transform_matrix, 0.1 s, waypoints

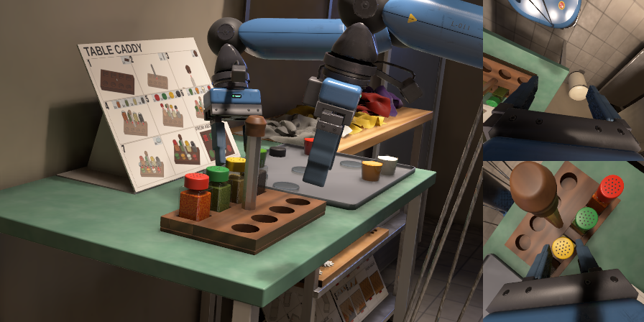R 481 -45 100, -25 32 -91, 78 62 0, 47. L 268 238 174, 17 3 -98, -12 99 0, 94. Base. Camera 46 1284 422, 30 -93 -23, -94 -32 8
right matrix: -0.569 0.782 -0.255 0.481 0.714 0.623 0.318 -0.045 0.408 -0.001 -0.913 0.100; gripper: 0.047
left matrix: -0.978 -0.122 0.171 0.268 -0.120 0.992 0.025 0.238 -0.173 0.004 -0.985 0.174; gripper: 0.094
base: 0.000 0.000 0.000

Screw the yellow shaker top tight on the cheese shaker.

right matrix: -0.916 -0.006 -0.402 0.483 -0.004 1.000 -0.006 -0.041 0.402 -0.003 -0.916 0.101
left matrix: -0.978 -0.113 0.176 0.268 -0.111 0.994 0.021 0.238 -0.177 0.001 -0.984 0.175
